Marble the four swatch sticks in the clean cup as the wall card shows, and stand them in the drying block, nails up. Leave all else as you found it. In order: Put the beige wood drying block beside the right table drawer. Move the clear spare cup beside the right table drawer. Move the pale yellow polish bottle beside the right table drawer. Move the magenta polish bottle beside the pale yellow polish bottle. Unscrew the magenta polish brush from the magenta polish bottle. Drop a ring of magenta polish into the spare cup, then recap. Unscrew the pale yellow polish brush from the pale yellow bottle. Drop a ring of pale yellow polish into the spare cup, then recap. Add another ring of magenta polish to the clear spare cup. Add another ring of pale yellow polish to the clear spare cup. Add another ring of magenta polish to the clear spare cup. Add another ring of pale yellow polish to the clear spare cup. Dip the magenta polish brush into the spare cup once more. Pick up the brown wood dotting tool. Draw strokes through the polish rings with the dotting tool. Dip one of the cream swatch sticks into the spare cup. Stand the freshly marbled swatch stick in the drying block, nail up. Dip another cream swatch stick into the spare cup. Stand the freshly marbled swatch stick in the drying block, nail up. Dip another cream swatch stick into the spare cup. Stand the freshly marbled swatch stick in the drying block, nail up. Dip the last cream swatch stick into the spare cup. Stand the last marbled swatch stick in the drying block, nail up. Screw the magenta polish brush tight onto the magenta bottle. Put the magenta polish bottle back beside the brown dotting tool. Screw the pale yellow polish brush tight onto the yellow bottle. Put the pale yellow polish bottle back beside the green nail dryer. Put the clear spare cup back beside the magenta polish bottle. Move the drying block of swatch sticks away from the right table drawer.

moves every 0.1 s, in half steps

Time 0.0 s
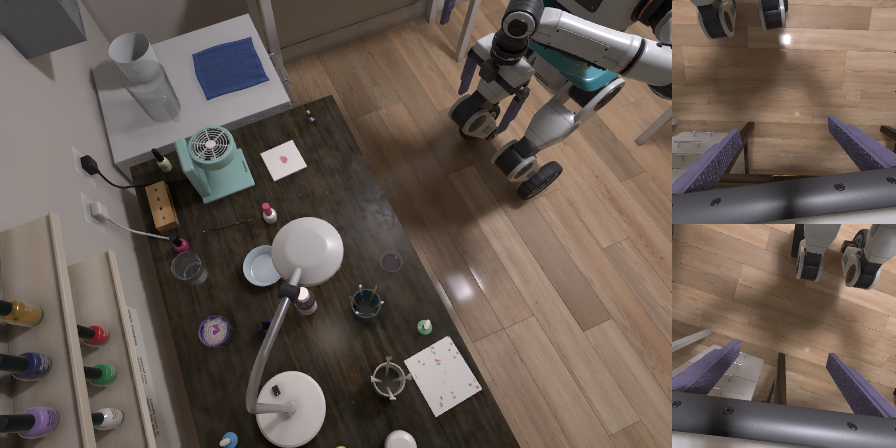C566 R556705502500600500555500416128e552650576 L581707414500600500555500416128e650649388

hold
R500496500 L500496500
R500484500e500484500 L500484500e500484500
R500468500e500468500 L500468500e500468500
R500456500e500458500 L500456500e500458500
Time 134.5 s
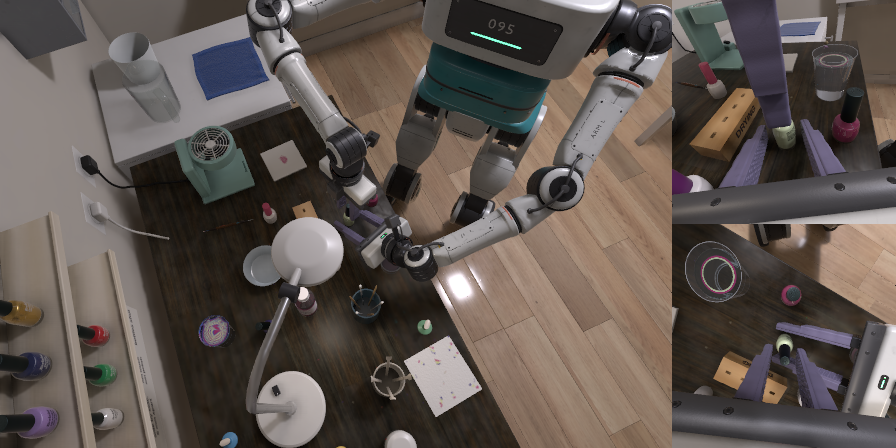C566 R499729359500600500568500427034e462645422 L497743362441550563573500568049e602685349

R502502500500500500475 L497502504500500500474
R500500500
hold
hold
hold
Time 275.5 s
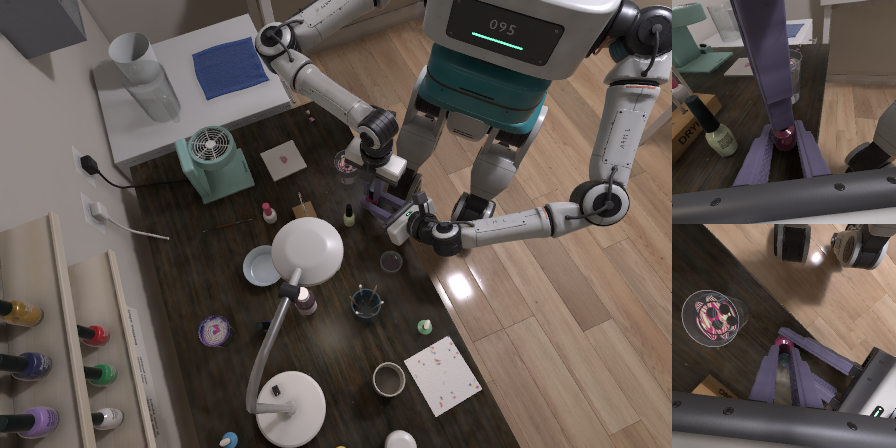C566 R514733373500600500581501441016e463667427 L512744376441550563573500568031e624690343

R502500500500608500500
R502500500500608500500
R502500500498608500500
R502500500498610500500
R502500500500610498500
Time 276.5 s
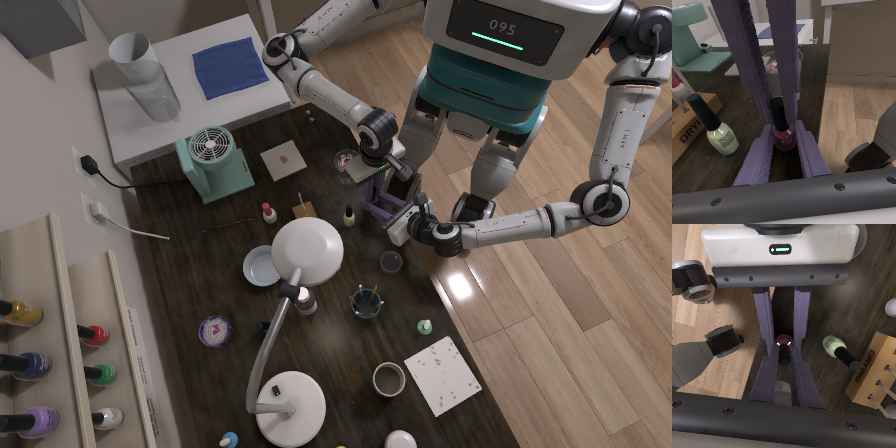C566 R514734373500600500416500445016e465676429 L512744375441550563573500569031e624690343

R502500498500608500500
R502500498500610500500
R500500498498610500500
R500500498498608500500e498496498
R500500498500608500500
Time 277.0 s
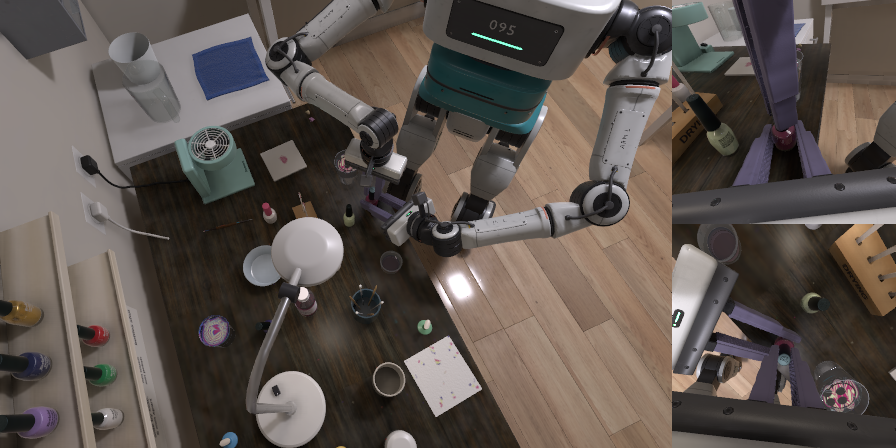C566 R515734373500600500414500551016e466679429 L512744375440550563573500569031e624690343

R500500498500608500500
R500500498500610500500e500494498
R498500498500610500500
R498500498500608500500
R498500498500608502500
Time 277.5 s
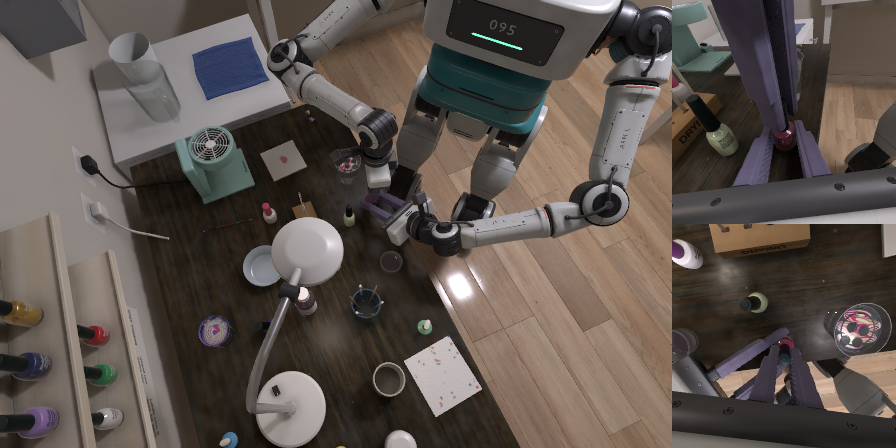C566 R515734373501600500489500599016e467680429 L512744375441550563573500569031e624689343

R498500498500606502511
R500500500500572500500
R498500500500530500500
hold
R500500500500498500500
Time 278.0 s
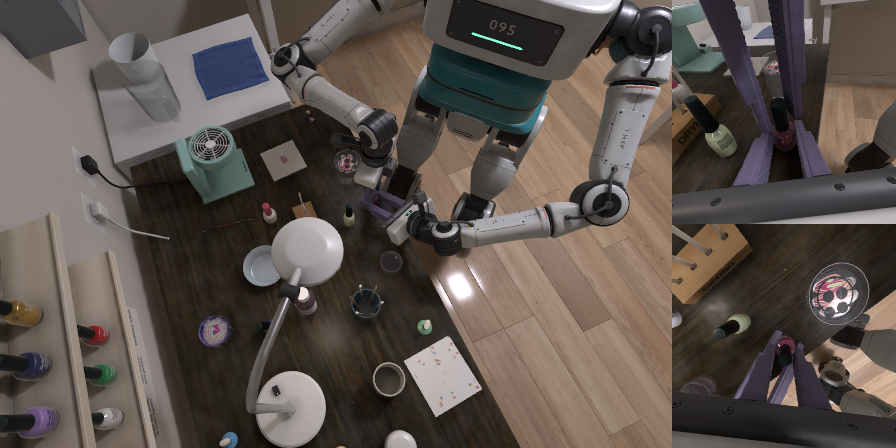C566 R515734373500600500541500591027e469683430 L512744376441550563573500568031e624690343

R500500500500464500500
R500500500500424500500
R500500500500402500500
R500502502500398500500
R500500500500398500500
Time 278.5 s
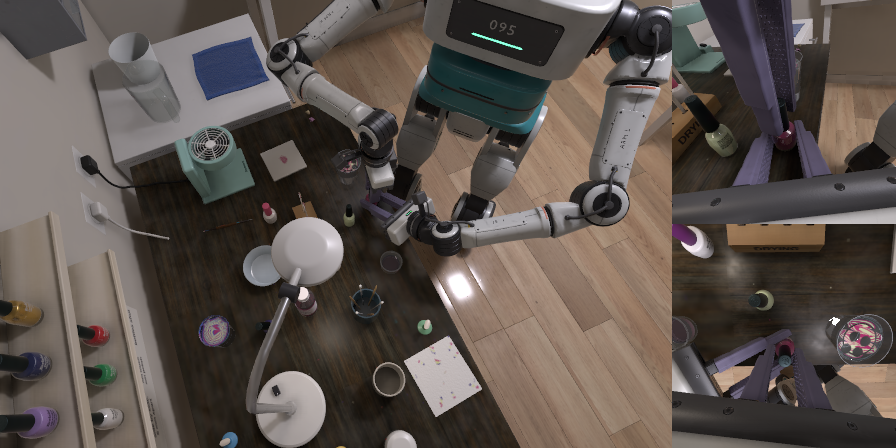C566 R514734373500600500467500594027e467680429 L512744376441550563573500568031e624690343

R500500500500396500500
R500500500500396500500
R500500500500398500500
R500500500500398500500
R500500500500396500500
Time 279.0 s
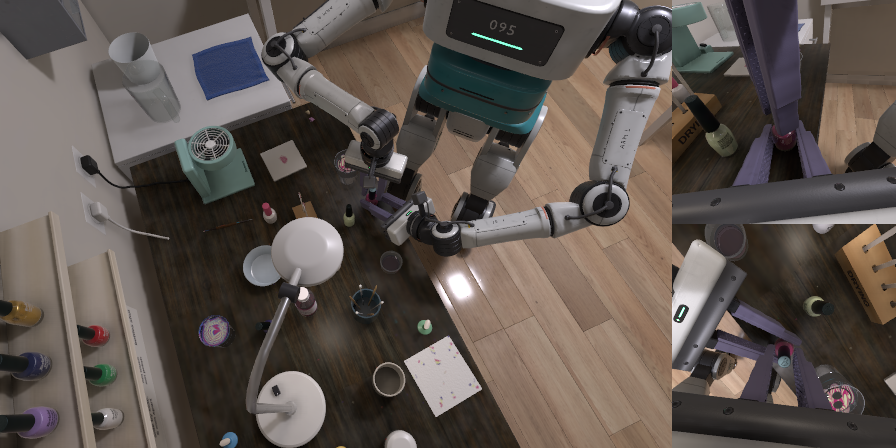C566 R515734373499600500404499526027e465675428 L512744376441550563573500568031e624690343

R500500500500396498500
R500500500500398500500
R500500500500398500500
R502498500500400500500
R500500500500432500500
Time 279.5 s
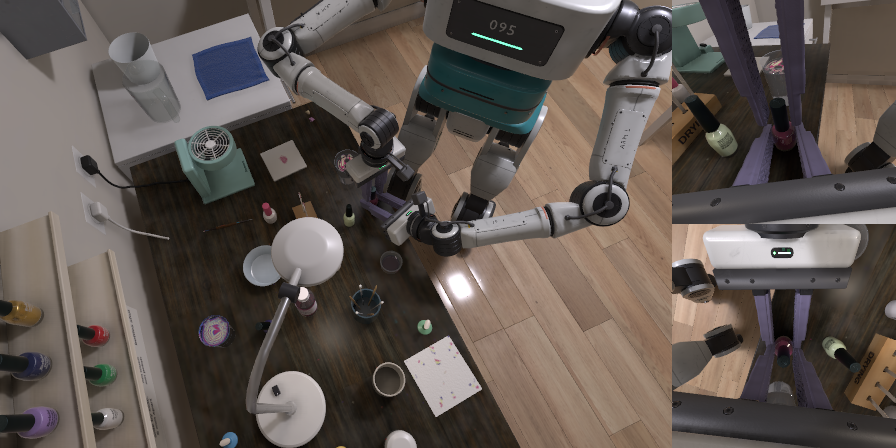C566 R515734373500600500421500439027e464671428 L512744376441550563573500568031e624690343

R500500500500472500500
hold
hold
R500500500500502500484
hold
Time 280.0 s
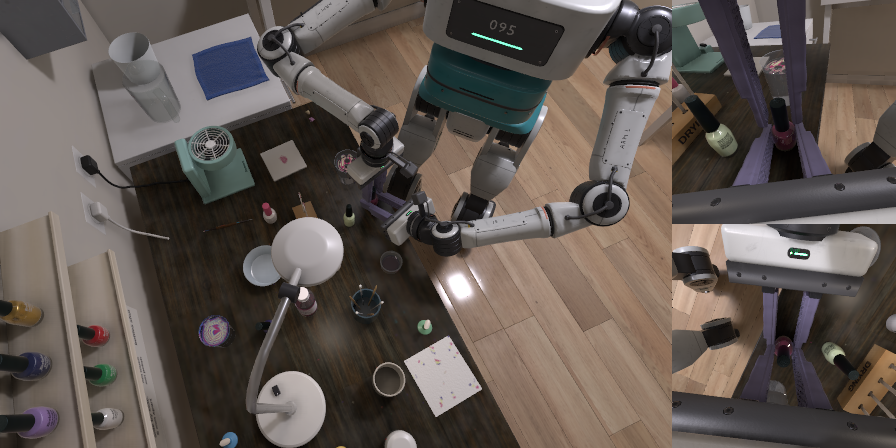C566 R515734373500600500425500434027e464670428 L512744376441550563573500568031e624690343

hold
hold
hold
hold
R500500500500502500500
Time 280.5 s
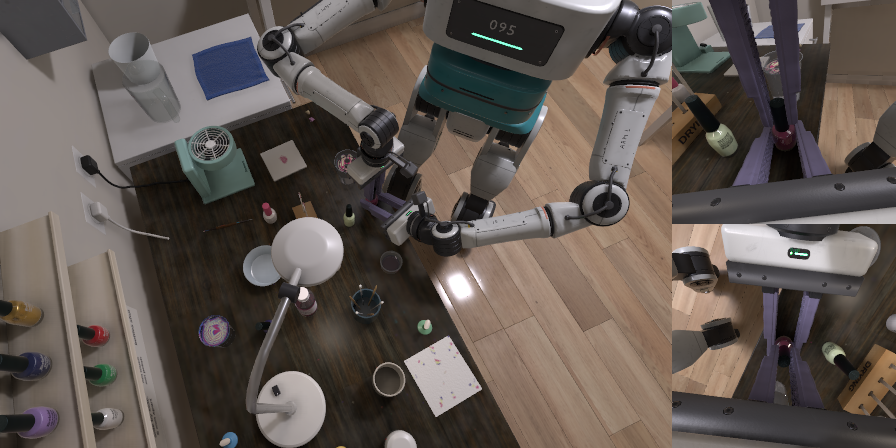C566 R515734373500600500424500434016e464670428 L512744376441550563573500568031e624690343

R500500500500534500493
R500500500500576500500e502504500
R500500498500600500504
R500500500500604500500
R500500500500604500500
